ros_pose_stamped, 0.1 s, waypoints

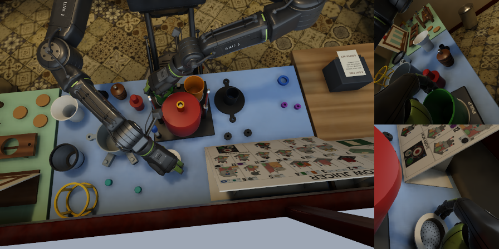R 632 -67 795, 1 0 -100, 68 73 0, 74, tips 15 3 125, 24 92 125, 6 92 125, -10 43 56, -22 42 51. L 378 -58 861, -2 1 -100, -13 99 1, 69, tips 15 -5 124, 24 -89 125, 6 -88 125, -10 -42 56, -22 -42 51. Base. Camera 722 1 1513, -29 2 -96, 13 99 -2
right_pose: {position: {x: 0.6321, y: -0.0666, z: 0.7950}, orientation: {x: 0.365, y: 0.931, z: 0.001, w: 0.002}}
right_gripper: {position: 0.0741}
right_thumb: {thumb_x: 0.0152, thumb_y: 0.0029, thumb_z: 0.1246}
right_index: {index_x: 0.0235, index_y: 0.0921, index_z: 0.1252}
right_middle: {middle_x: 0.0065, middle_y: 0.0919, middle_z: 0.1251}
right_ring: {ring_x: -0.0105, ring_y: 0.0431, ring_z: 0.0556}
right_little: {little_x: -0.0219, little_y: 0.0418, little_z: 0.0507}
left_pose: {position: {x: 0.3777, y: -0.0581, z: 0.8607}, orientation: {x: 0.065, y: -0.998, z: -0.003, w: 0.007}}
left_gripper: {position: 0.0685}
left_thumb: {thumb_x: 0.0150, thumb_y: -0.0048, thumb_z: 0.1244}
left_index: {index_x: 0.0236, index_y: -0.0886, index_z: 0.1253}
left_middle: {middle_x: 0.0059, middle_y: -0.0882, middle_z: 0.1252}
left_ring: {ring_x: -0.0104, ring_y: -0.0424, ring_z: 0.0559}
left_little: {little_x: -0.0219, little_y: -0.0418, little_z: 0.0512}
base: {forward: 0.0000, left: 0.0000, turn_left: 0.000}

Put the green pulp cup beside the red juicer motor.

right_pose: {position: {x: 0.6321, y: -0.0671, z: 0.7951}, orientation: {x: 0.365, y: 0.931, z: 0.001, w: 0.003}}
right_gripper: {position: 0.0597}
right_thumb: {thumb_x: 0.0163, thumb_y: 0.0228, thumb_z: 0.1245}
right_index: {index_x: 0.0227, index_y: 0.0833, index_z: 0.1255}
right_middle: {middle_x: 0.0061, middle_y: 0.0820, middle_z: 0.1241}
right_ring: {ring_x: -0.0107, ring_y: 0.0434, ring_z: 0.0554}
right_little: {little_x: -0.0207, little_y: 0.0401, little_z: 0.0523}
left_pose: {position: {x: 0.3775, y: -0.0585, z: 0.8610}, orientation: {x: 0.067, y: -0.998, z: -0.002, w: 0.006}}
left_gripper: {position: 0.0750}
left_thumb: {thumb_x: 0.0153, thumb_y: -0.0001, thumb_z: 0.1243}
left_index: {index_x: 0.0238, index_y: -0.0928, index_z: 0.1253}
left_middle: {middle_x: 0.0059, middle_y: -0.0924, middle_z: 0.1253}
left_ring: {ring_x: -0.0097, ring_y: -0.0419, ring_z: 0.0564}
left_little: {little_x: -0.0212, little_y: -0.0409, little_z: 0.0517}
base: {forward: 0.0000, left: -0.0001, turn_left: 0.000}
